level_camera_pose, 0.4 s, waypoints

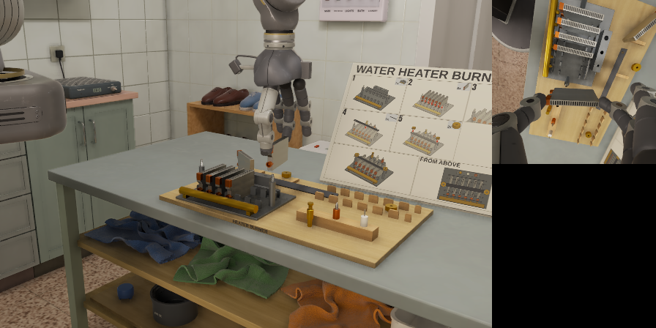R 66 229 967, 1 100 2, 42 -2 91, 87, tips 0 -59 176, 30 101 174, 0 52 178, -30 97 175. Base. Camera 389, 0 28 96, 100 -1 0
R516557492501600502542498591087t500500500i500500500m500500500r500500500 B500500500

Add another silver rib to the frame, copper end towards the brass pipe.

R503563496501600501556498583072t500513500i500499501m500480498r500498501
